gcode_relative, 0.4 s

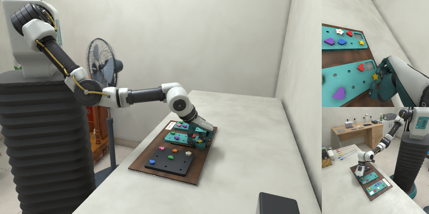R 586 -415 20, 0 0 -100, 99 10 0, 15, tips 17 26 107, 17 67 108, 7 44 68, -10 41 61, -21 40 55. Base. Camera 244 -1144 452, 23 91 -33, 97 -25 0

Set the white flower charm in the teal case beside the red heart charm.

G91 G1 X0.4 Y0.8 Z5.0 A0.0 B0.0 C0.0 S14.3
M100 (middle) -0.5 -0.1 3.2
M100 (ring) 0.1 -1.4 3.3
M100 (little) -0.2 -0.1 2.4
